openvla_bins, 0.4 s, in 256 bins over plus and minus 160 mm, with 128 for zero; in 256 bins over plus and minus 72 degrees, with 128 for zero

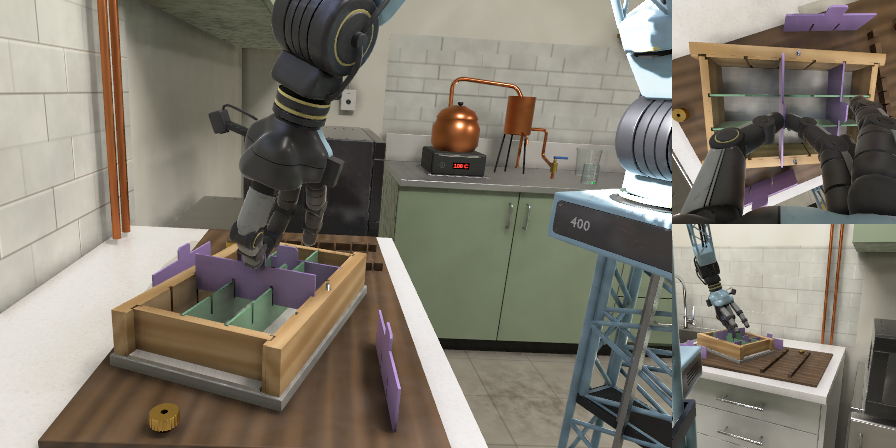R -96 32 617, -31 84 45, 36 -33 87, 0, tips 0 -11 174, 30 94 177, 0 8 177, -30 95 176. Camera 331, 6 -96 -26

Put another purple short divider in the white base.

127 147 133 128 128 128 0 128 128 128 128 128 128 128 128 128 128 128 128
